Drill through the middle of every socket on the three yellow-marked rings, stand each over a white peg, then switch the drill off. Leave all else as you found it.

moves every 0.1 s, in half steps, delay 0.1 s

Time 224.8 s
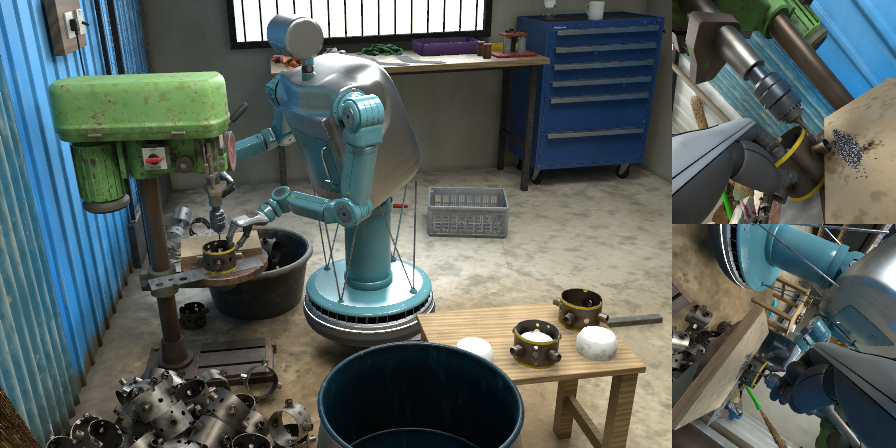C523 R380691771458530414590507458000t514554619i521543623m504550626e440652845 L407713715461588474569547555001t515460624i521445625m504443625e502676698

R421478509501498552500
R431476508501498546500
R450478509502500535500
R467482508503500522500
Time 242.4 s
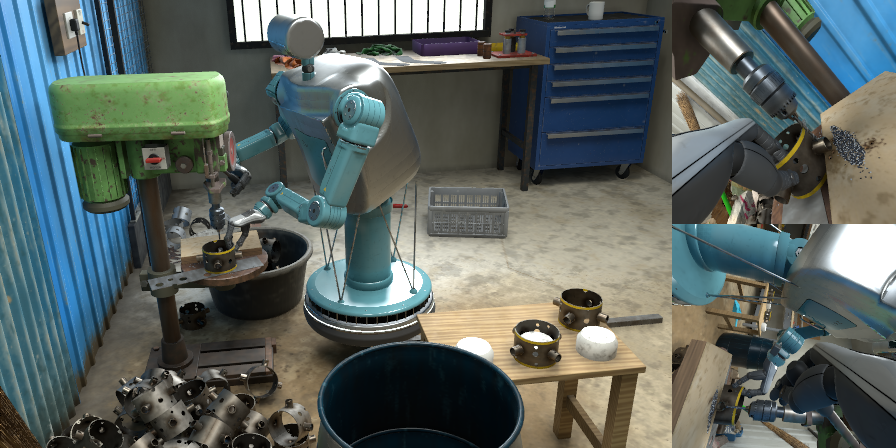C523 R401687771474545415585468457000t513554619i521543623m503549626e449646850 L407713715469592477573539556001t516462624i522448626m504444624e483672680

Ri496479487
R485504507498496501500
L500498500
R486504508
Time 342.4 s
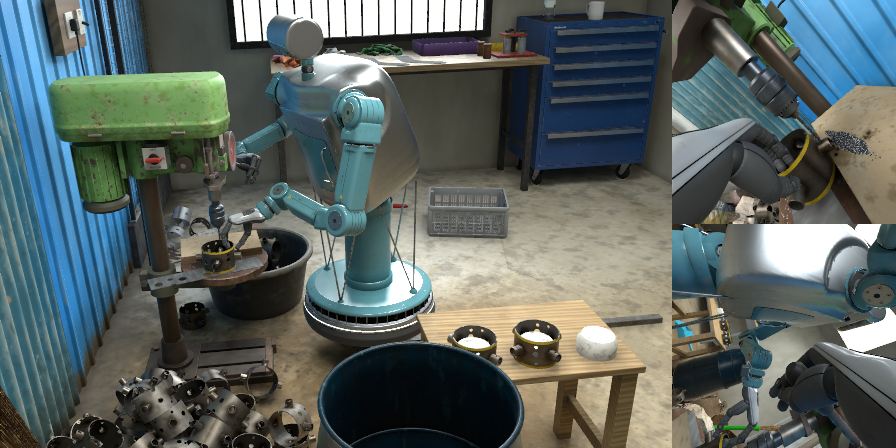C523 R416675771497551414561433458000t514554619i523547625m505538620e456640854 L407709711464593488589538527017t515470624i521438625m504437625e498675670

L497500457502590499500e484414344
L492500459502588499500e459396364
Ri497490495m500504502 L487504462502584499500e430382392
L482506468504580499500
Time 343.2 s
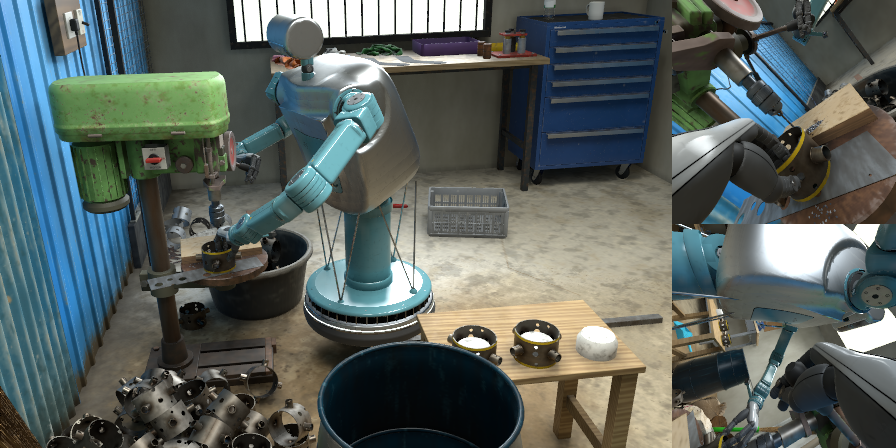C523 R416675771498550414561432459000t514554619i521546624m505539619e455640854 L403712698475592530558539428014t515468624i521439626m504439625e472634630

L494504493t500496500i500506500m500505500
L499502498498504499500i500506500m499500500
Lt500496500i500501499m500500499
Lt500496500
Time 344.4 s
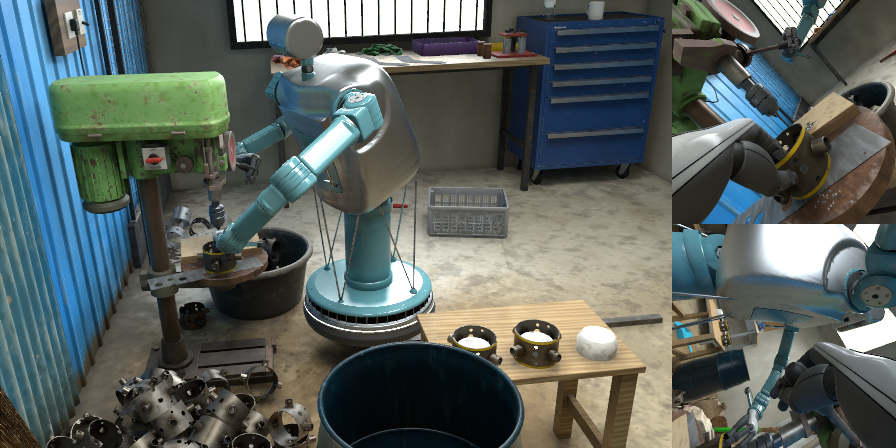C523 R416675771498551414561432459000t514554619i521546624m505538619e455640854 L402713696480591537544542421000t515462624i521449625m504445625e465631634

L517492488506472505500
L523488493503458503500
L524488503503446503500
L522490512503444503500
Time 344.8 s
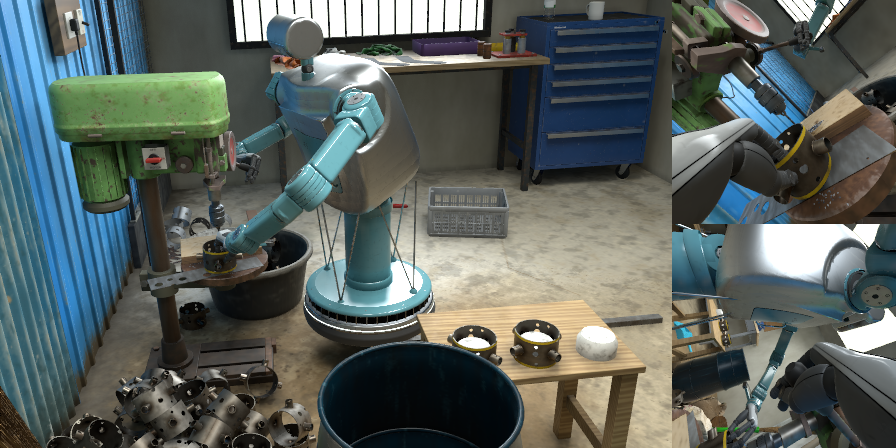C523 R416675771498551414561432459000t514554619i521546624m505538619e455640854 L404712694472589537553546429000t514462624i522449625m504445625e477636628

L522496516501446502500e628614549
L517498520499446502500e608606574
L513498528499438502500e594602603
Rt502504498i499492496 L509496537501428504500e586602645
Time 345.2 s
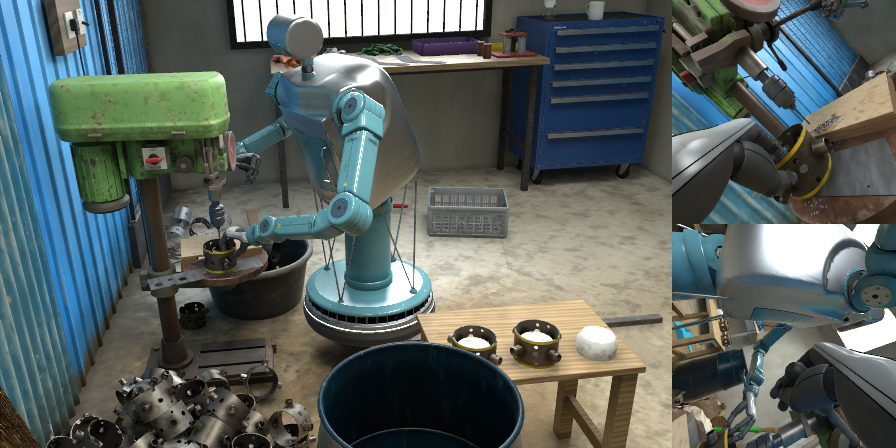C523 R416675771498551414561432459000t514554619i521546624m505538619e455640854 L408711697459589521579546459000t514462624i522449625m504445625e502658636

L506496540501420504500e572592683
L501496539499418504500e550568700
Rt501505498i498494498 L497496539499424504500
L495496537499432502500
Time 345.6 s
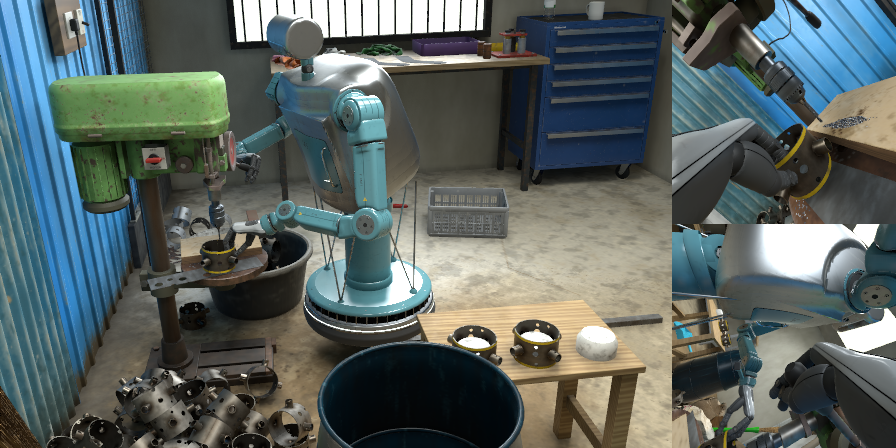C523 R416675771498550414561432459000t514554619i522545623m505539619e455640854 L409711703454589496588546506000t514462624i522449625m504445625e517676670

L491496532499442502500t503483494i499510497m501506497e474498629
Ri497491496 L490496528499452502500e457494578
Rt501504498 L492496521499470504500e463496536
L495494510
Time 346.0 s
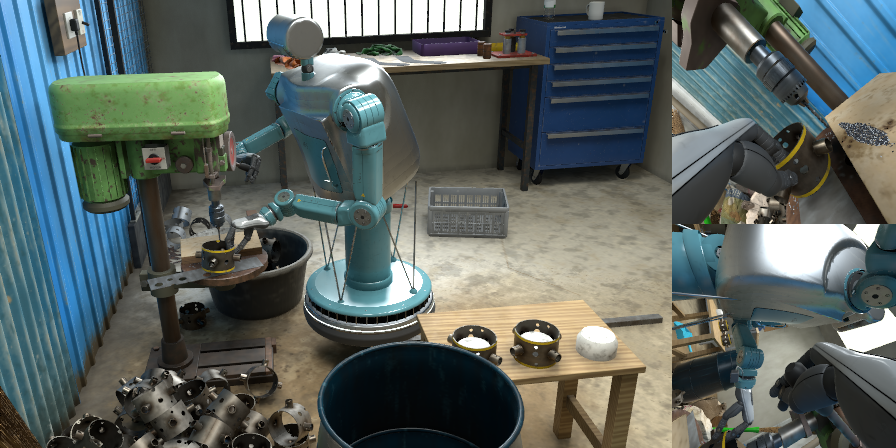C523 R416675771498551414561432459000t514554619i522548625m505539619e455640854 L408711707459589478579546540000t514462624i522449626m504445625e512677697

hold
hold
hold
hold
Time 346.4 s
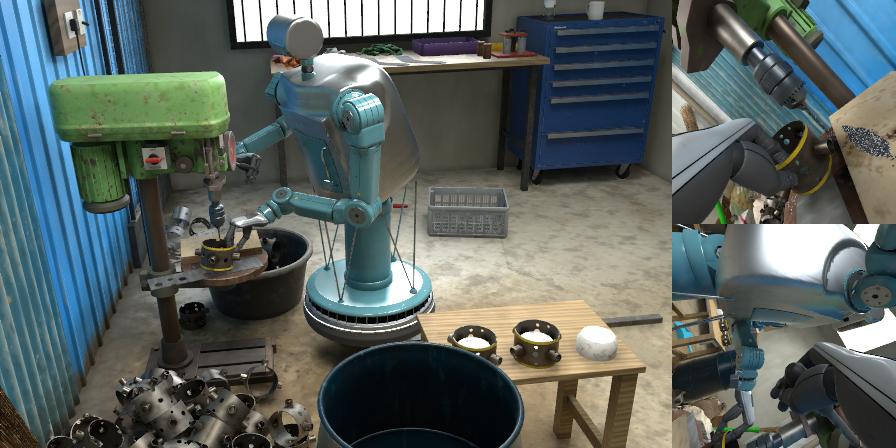C523 R416675771498551414561432459000t513553619i520547624m505538619e455640854 L407711709460588474574547547000t514463624i522451625m505445625e510677699

Lt505482493i498508496
hold
L501498502
hold
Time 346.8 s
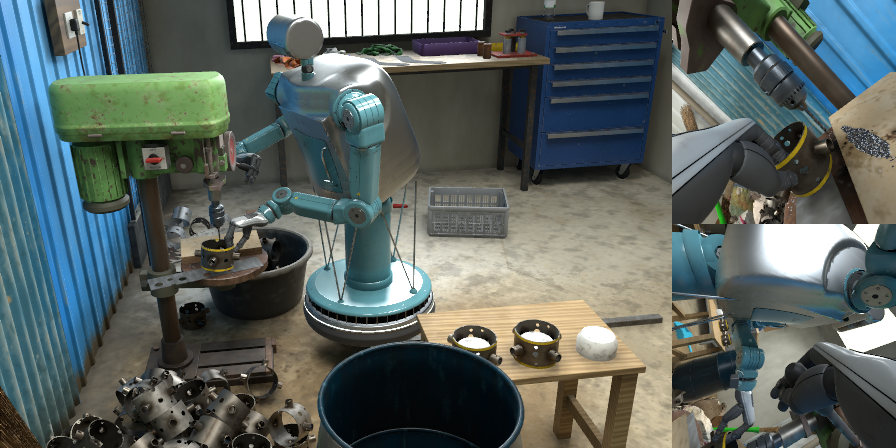C523 R416675771498551414561432459000t513553619i520547624m505538619e455640854 L407711709460588474575547547000t514462624i522450625m505445625e510677699

hold
hold
hold
hold
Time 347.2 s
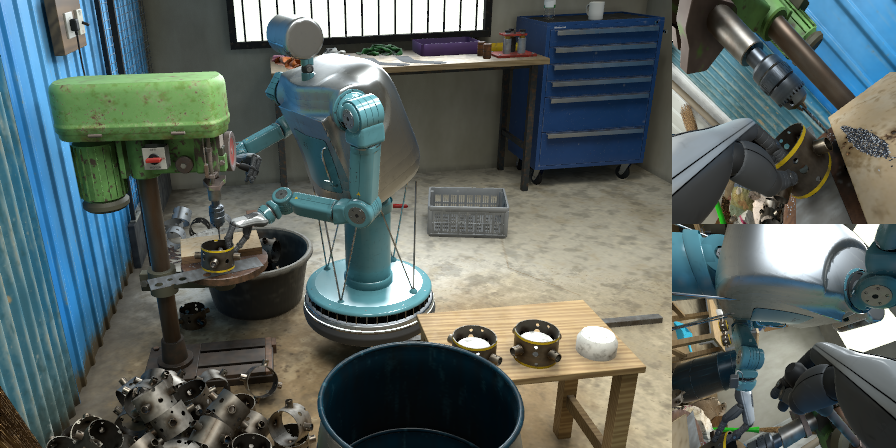C523 R416675771498551414561432459000t513553619i520547624m505538619e455640854 L407711709460588474575547547000t514462624i521449625m505445625e510677699

hold
hold
hold
hold
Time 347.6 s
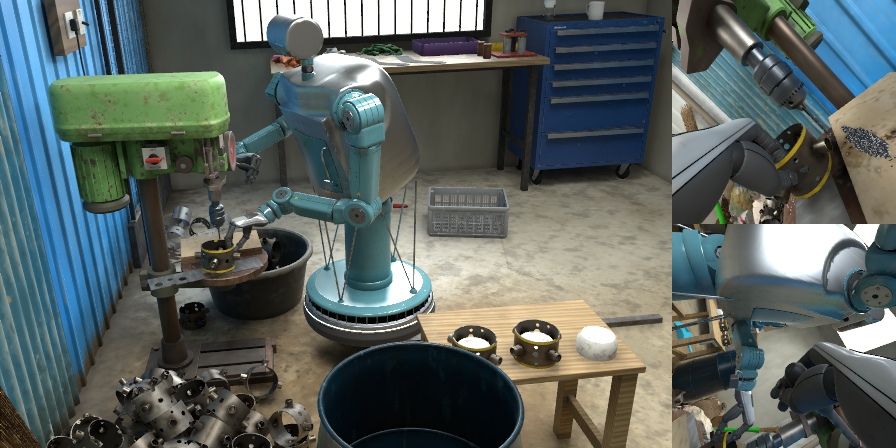C523 R416675771498551414561432459000t513553619i520547624m505538619e455640854 L407711709460588474575547547000t514462624i521449625m505445625e510677699

hold
L500496500499500502500t505484494i499508497e492502488
Lt504486495i499507497e478504463
Li499507498m500505497e464504444
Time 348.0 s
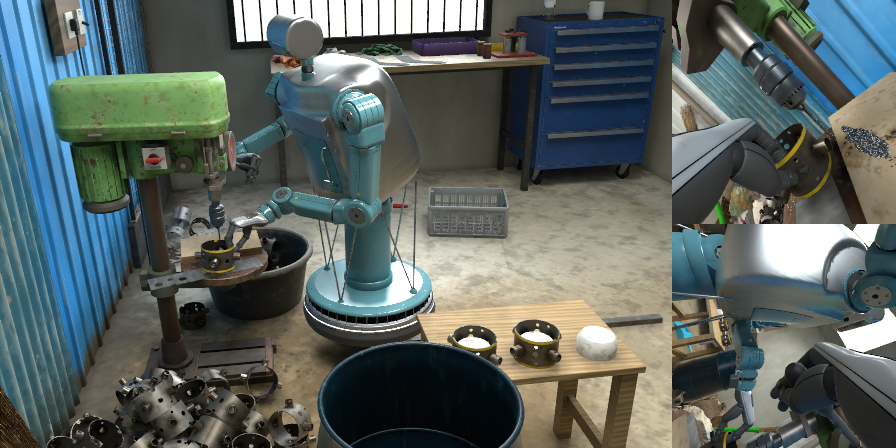C523 R416675771498551414561432459000t513553619i520547624m505538619e455640854 L407711709460588474575547547000t514462624i521449625m505445625e510677698

Lt504487495e456500438
Le453496441
Lt504487496m500504498e450492446
L499498504501498498500i499506498e450490459
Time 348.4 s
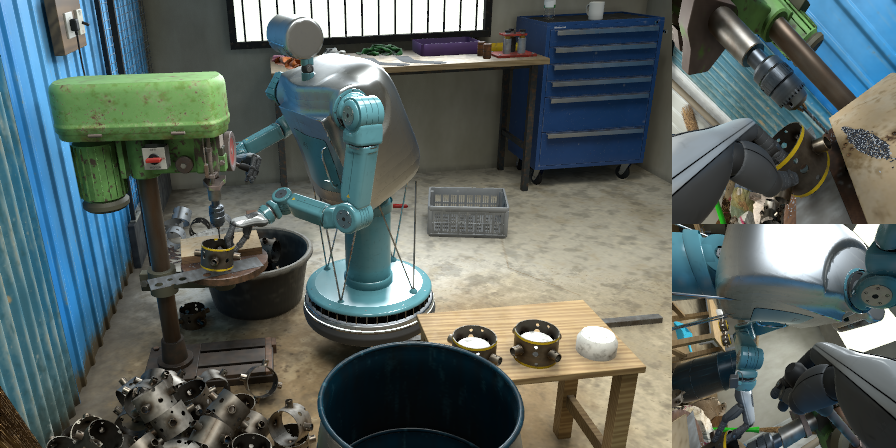C523 R416675771498551414561432459000t513553619i520547624m505538619e455640854 L407711709459588474574548547000t515463624i521449626m505446625e501677685

L498500515508492491500t504487496e455490491
Rt501505498i500492497 L499502523511490486500e468494520
L498502528m500503499
L499502523501498498500
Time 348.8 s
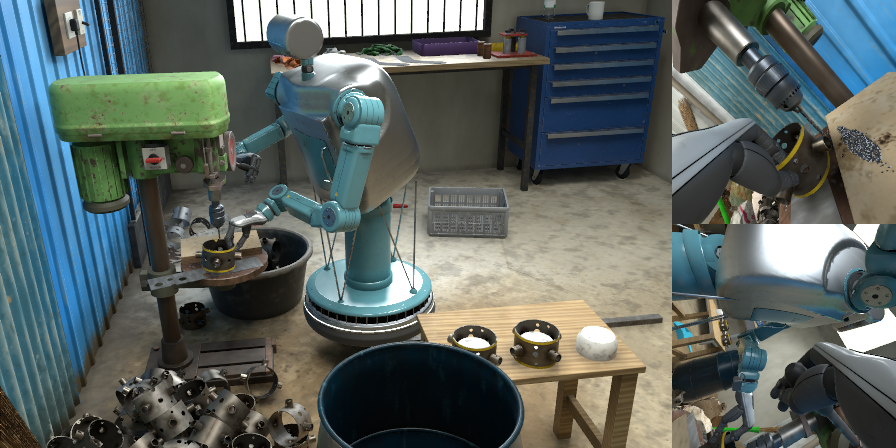C523 R416675771498551414561432459000t513553619i521547624m505538619e455640854 L407712712466591476575542552001t515463625i521449626m505446625e493675682

L498504513e490498509
L499504504e489496497
hold
hold
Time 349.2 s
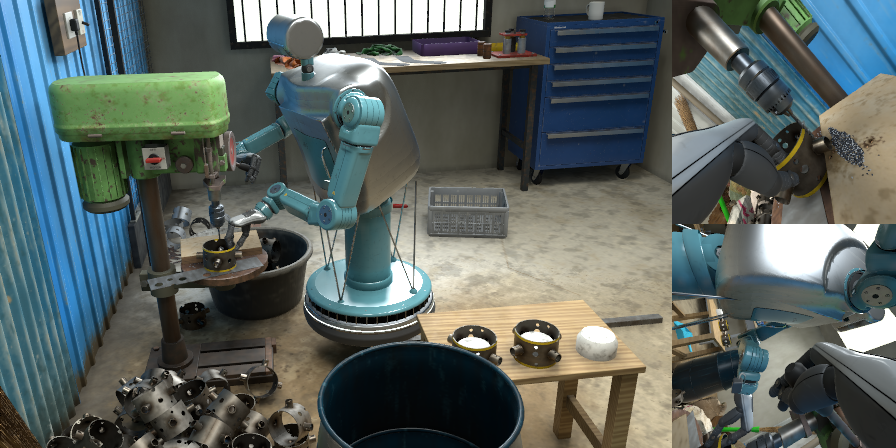C523 R416675771498551414561432459000t514553619i523547625m505538619e455640854 L407713715467592477575540553001t515463624i521449626m505446625e490675684

hold
hold
hold
hold
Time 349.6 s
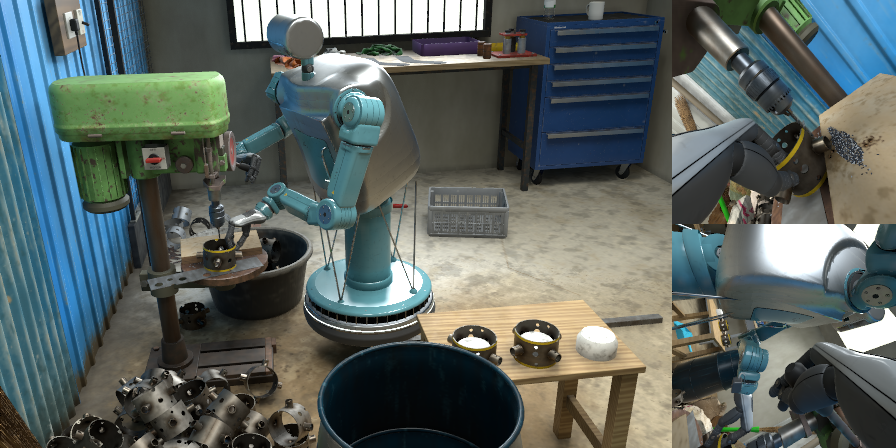C523 R416675771498551414561432459000t514553619i523547625m505538619e455640854 L407713715467592477575540553001t515463624i521449626m505446625e490675684

hold
hold
hold
hold
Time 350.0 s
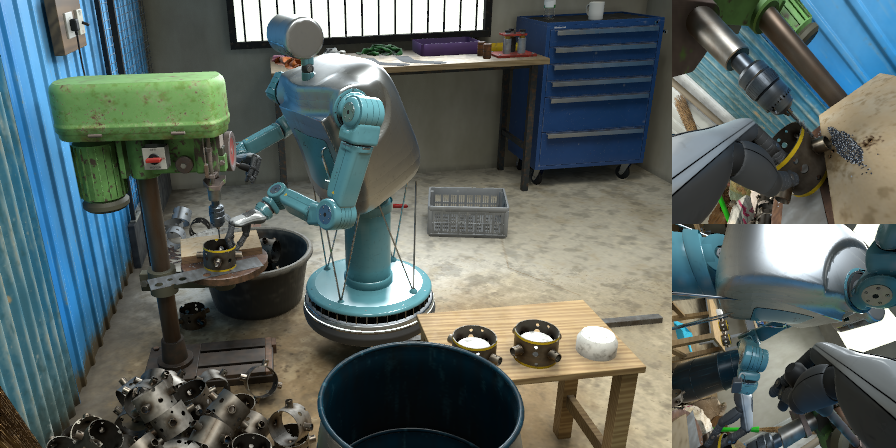C523 R416675771498551414561432459000t514553619i523547625m505538619e455640854 L407713715467592477575540553001t515463624i521449626m505446625e490675684

hold
Lt502487496i500505498
hold
hold
